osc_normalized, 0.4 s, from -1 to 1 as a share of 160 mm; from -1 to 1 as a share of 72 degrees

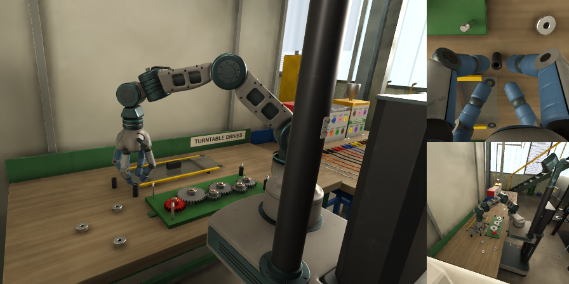R 477 255 77, 1 0 -100, 71 71 0, 36, tips 0 -27 157, 28 0 157, 0 27 157, -27 0 157. Base. Camera -290 505 443, 77 -56 -30, -57 -82 6

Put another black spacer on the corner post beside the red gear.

[-0.005, -0.014, -0.194, 0.000, 0.007, 0.000, 0.67, 0.000, 0.029, 0.001, -0.022, 0.000, 0.002, 0.000, -0.028, 0.001, 0.025, 0.000, 0.001, 0.000, 0.000, 0.000]
